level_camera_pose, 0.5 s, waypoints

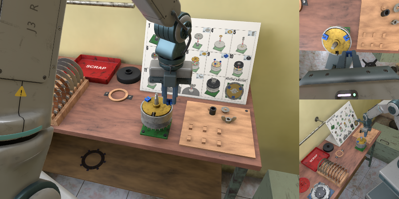R 50 435 517, 0 100 0, 99 0 -12, 16. Camera 578, -1 64 77, 100 2 0
R512609379500600500599500488016

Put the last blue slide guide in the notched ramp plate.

R500612378500600500597500475008
